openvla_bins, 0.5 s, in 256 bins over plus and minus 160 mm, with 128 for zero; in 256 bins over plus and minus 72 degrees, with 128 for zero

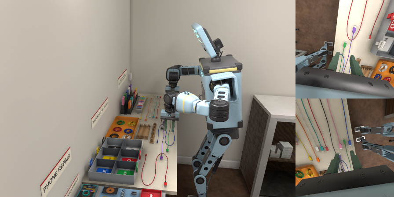R 196 17 1975, -3 93 35, 99 7 -9, 33. L 133 191 1506, -3 93 35, -99 -8 13, 33. Base. Camera 872, 3 -93 -35

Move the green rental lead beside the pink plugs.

128 187 155 128 128 128 77 125 186 155 128 128 128 76 128 128 128
